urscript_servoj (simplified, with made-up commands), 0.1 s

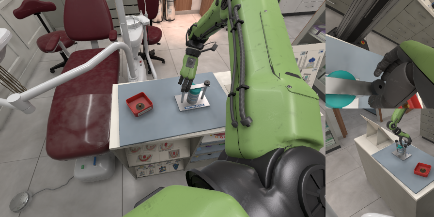R joints -64 143 67 78 13, 473 -381 154, 12 8 -99, -70 71 -2, 35, tips 15 22 124, 24 72 126, 6 72 125, -10 41 65. Torso joints 693. Base. Camera 113 -38 639, 50 -30 -81, -52 -86 0
servoj([-1.1207, 2.4890, 1.1631, 1.3568, 0.2196])
rq_move(161)
set_thumb([0.015, 0.022, 0.124])
set_index([0.024, 0.072, 0.126])
set_middle([0.006, 0.072, 0.125])
set_ring([-0.010, 0.041, 0.065])
set_torso([0.693])
set_base([0.000, 0.000, 0.0000])

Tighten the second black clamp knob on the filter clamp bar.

servoj([-1.1207, 2.4891, 1.1635, 1.3541, 0.2226])
rq_move(165)
set_thumb([0.015, 0.024, 0.124])
set_index([0.024, 0.069, 0.126])
set_middle([0.006, 0.069, 0.125])
set_ring([-0.010, 0.040, 0.065])
set_base([0.000, 0.000, -0.0003])
